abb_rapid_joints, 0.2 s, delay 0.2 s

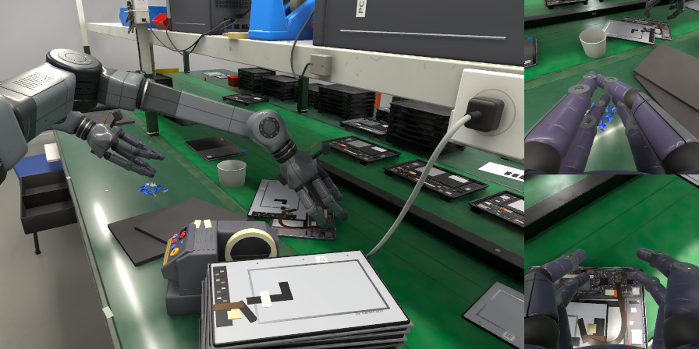R joints 100 -17 112 88 -117 -34 114, 566 -715 803, 10 -63 -77, -99 -16 1, 80, tips 22 -50 176, 22 50 176, -22 50 176, -22 -50 176. L joints 64 32 -70 96 -96 42 -108, 623 -185 847, 28 -78 -56, -94 -34 0, 0, tips 22 -20 173, 22 -34 189, -22 -11 187, -22 11 187. Torso joints 460. Camera -264 -739 1239, 89 22 -39, 24 -97 1
T_ROB_R: MoveAbsJ [99.7,-17.4,111.8,88.0,-116.9,-33.9,114.4], vmax, fine, tool0;
T_ROB_R: g_MoveTo 80.3;
T_ROB_R: Set_thumb [22.1,-49.7,175.9];
T_ROB_R: Set_index [22.1,49.7,175.7];
T_ROB_R: Set_middle [-22.1,49.8,175.6];
T_ROB_R: Set_ring [-22.1,-49.8,175.6];
T_ROB_L: MoveAbsJ [63.9,32.4,-70.4,95.5,-96.3,42.2,-108.3], vmax, fine, tool0;
T_ROB_L: g_MoveTo 0.0;
T_ROB_L: Set_thumb [22.1,-19.6,172.5];
T_ROB_L: Set_index [22.1,-34.0,189.4];
T_ROB_L: Set_middle [-22.1,-11.1,186.7];
T_ROB_L: Set_ring [-22.1,10.6,186.6];
Set_torso [460.1];

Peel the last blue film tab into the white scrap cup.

T_ROB_R: MoveAbsJ [98.4,-17.1,110.9,87.3,-117.4,-34.7,116.9], vmax, fine, tool0;
T_ROB_R: g_MoveTo 80.1;
T_ROB_R: Set_thumb [22.1,-49.7,176.0];
T_ROB_R: Set_index [22.1,49.6,175.8];
T_ROB_R: Set_middle [-22.1,49.7,175.7];
T_ROB_R: Set_ring [-22.1,-49.7,175.7];
T_ROB_L: MoveAbsJ [63.8,32.4,-70.3,95.3,-95.9,42.2,-108.8], vmax, fine, tool0;
T_ROB_L: Set_thumb [22.1,-42.1,152.4];
T_ROB_L: Set_index [22.1,-22.6,188.6];
T_ROB_L: Set_middle [-22.1,-11.0,186.7];
T_ROB_L: Set_ring [-22.1,10.5,186.6];
